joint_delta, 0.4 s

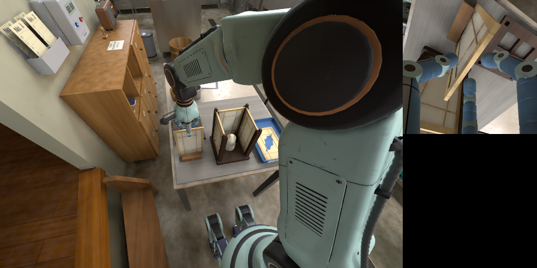R joints -19 13 102 -5 54 26, 427 147 219, 0 0 -100, 100 -7 0, 34, tips 0 -25 147, 22 12 146, -22 13 147. Torso joints 167. Base. Camera 50 191 707, 56 -15 -81, -26 -97 0

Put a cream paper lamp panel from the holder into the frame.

R500500500500500500488t500507500i495497500m506496500 B500500500
